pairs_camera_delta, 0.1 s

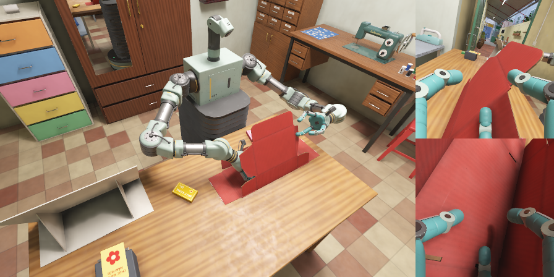R 225 147 1044, 75 43 50, 38 34 -86, 64, tips 0 -39 146, 36 21 147, -34 19 146. L 424 -42 977, -86 33 -40, -33 -94 -8, 65, tips 0 42 147, 35 -20 146, -34 -18 147. Base. Camera 876, 1 -70 -71

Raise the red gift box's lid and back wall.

R: position x=+0 y=+11 z=+10 rotation rx=-0.3 ry=-0.1 rz=+0.7 grip=+17 thumb thumb_x=+0 thumb_y=-17 thumb_z=+2 index index_x=+0 index_y=+0 index_z=+0 middle middle_x=-10 middle_y=+0 middle_z=+1 | L: position x=+23 y=+23 z=-33 rotation rx=-0.6 ry=-4.4 rz=-2.0 grip=+2 thumb thumb_x=+0 thumb_y=+0 thumb_z=+0 index index_x=+0 index_y=+1 index_z=+0 middle middle_x=-3 middle_y=-1 middle_z=+0 | base forward=+0 left=+0 turn_left=+0.0
